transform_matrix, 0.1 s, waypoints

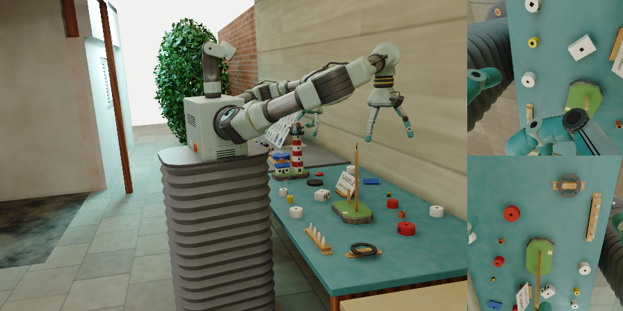R 475 -401 388, 0 0 -100, -78 63 0, 142, tips 0 -82 147, 71 41 147, -71 41 147. L 491 115 312, -24 -11 -96, 88 40 -27, 79, tips 0 -26 104, 51 -29 147, -51 -29 147. Base. Camera -346 -1420 643, 29 93 -23, 95 -31 -7
right matrix: -0.625 -0.780 -0.002 0.475 -0.780 0.625 0.001 -0.401 0.000 0.002 -1.000 0.388; gripper: 0.142; thumb: 0.000 -0.082 0.147; index: 0.071 0.041 0.147; middle: -0.071 0.041 0.147
left matrix: -0.412 0.878 -0.244 0.491 0.911 0.397 -0.111 0.115 0.000 -0.268 -0.963 0.312; gripper: 0.079; thumb: 0.000 -0.026 0.104; index: 0.051 -0.029 0.147; middle: -0.051 -0.029 0.147
base: 0.000 0.000 0.000

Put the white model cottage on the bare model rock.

left matrix: -0.817 0.544 -0.190 0.501 0.577 0.768 -0.278 0.108 -0.005 -0.337 -0.941 0.243; thumb: 0.000 -0.026 0.106; index: 0.051 -0.030 0.147; middle: -0.051 -0.030 0.147
